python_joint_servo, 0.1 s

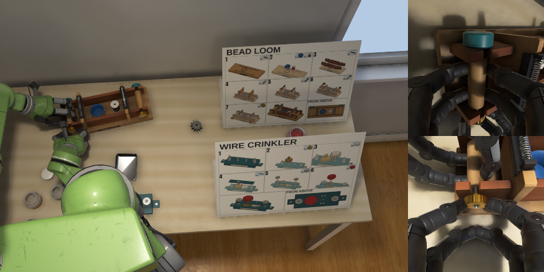R joints -20 -49 73 65 -7 -63 146, 503 -129 35, 65 -11 -75, -18 -98 -2, 19, tips 18 -17 145, 18 18 146, -18 4 141, -18 -5 141. L joints -20 33 29 20 63 -92 121, 575 -139 46, -10 -57 -81, -14 -80 58, 15, tips 18 17 145, 18 -15 145, -18 -15 145, -18 16 145. Torso joints 733. Base. Camera -194 -292 1469, 34 -15 -93, -40 -91 0
right.servo_j([-0.354, -0.862, 1.267, 1.139, -0.117, -1.097, 2.552])
right.gripper.move(0.019)
right.move_thumb(0.018, -0.017, 0.145)
right.move_index(0.018, 0.018, 0.146)
right.move_middle(-0.018, 0.004, 0.141)
right.move_ring(-0.018, -0.005, 0.141)
left.servo_j([-0.357, 0.576, 0.499, 0.356, 1.104, -1.612, 2.116])
left.gripper.move(0.015)
left.move_thumb(0.018, 0.017, 0.145)
left.move_index(0.018, -0.015, 0.145)
left.move_middle(-0.018, -0.015, 0.145)
left.move_ring(-0.018, 0.016, 0.145)
torso.move(0.733)
base.move(0.000, 0.000, 0.000)

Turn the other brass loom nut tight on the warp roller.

right.servo_j([-0.250, -0.912, 1.259, 1.183, 0.051, -0.954, 2.410])
right.gripper.move(0.005)
right.move_thumb(0.018, 0.016, 0.126)
right.move_index(0.018, -0.027, 0.115)
right.move_middle(-0.018, -0.027, 0.118)
right.move_ring(-0.018, 0.026, 0.119)
left.servo_j([-0.357, 0.584, 0.485, 0.352, 1.100, -1.606, 2.107])
left.gripper.move(0.001)
left.move_thumb(0.018, -0.003, 0.136)
left.move_index(0.018, 0.012, 0.132)
left.move_middle(-0.018, 0.011, 0.133)
left.move_ring(-0.018, -0.015, 0.129)
